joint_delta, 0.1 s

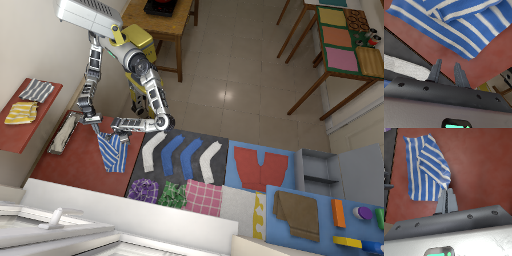R joints 32 0 -52 91 25 -79 3, 443 101 884, 30 40 -86, 80 -60 0, 3. L joints 58 66 -89 119 61 -73 32, 345 274 855, 6 4 -100, -43 -90 -6, 31. Torso joints 476. Base. Camera 392 871 1980, -32 -29 -90, -70 71 2

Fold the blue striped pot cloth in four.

R491520511521497495511502 L506468503483503489485500 B500500521
